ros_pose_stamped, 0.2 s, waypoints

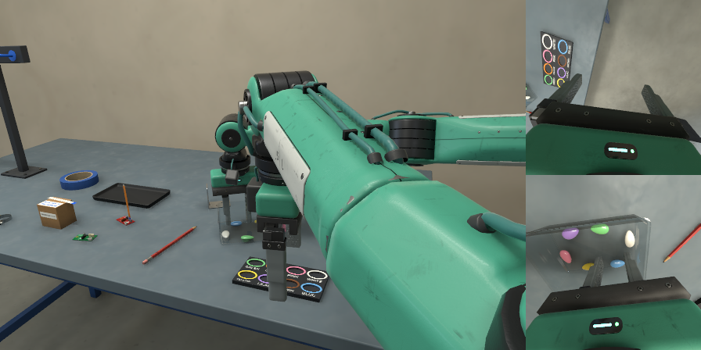R 815 -351 33, 2 -2 -100, 92 40 1, 38. L 638 -2 162, 0 0 -100, 0 100 0, 110. Camera 559 426 454, 22 -91 -36, -97 -23 -4
right_pose: {position: {x: 0.8152, y: -0.3511, z: 0.0326}, orientation: {x: 0.549, y: 0.836, z: -0.005, w: 0.013}}
right_gripper: {position: 0.0380}
left_pose: {position: {x: 0.6376, y: -0.0023, z: 0.1617}, orientation: {x: 0.001, y: -1.000, z: -0.001, w: 0.001}}
left_gripper: {position: 0.1100}

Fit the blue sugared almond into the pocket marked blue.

right_pose: {position: {x: 0.8170, y: -0.3519, z: 0.0279}, orientation: {x: 0.549, y: 0.836, z: -0.005, w: 0.013}}
left_pose: {position: {x: 0.6374, y: -0.0019, z: 0.1618}, orientation: {x: 0.001, y: -1.000, z: -0.001, w: 0.001}}
